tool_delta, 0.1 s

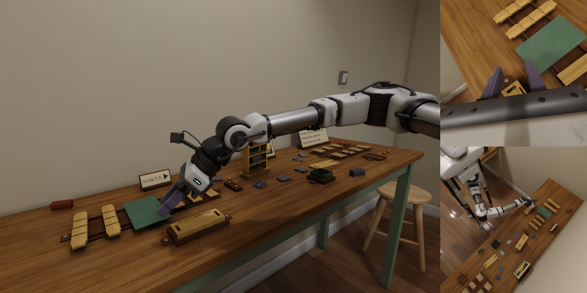R -134 247 445, -71 70 -8, -11 0 99, 42. Base. Camera 1142, -1 25 97, 100 4 0

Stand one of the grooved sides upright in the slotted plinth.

R521498519486505513498 B500500500
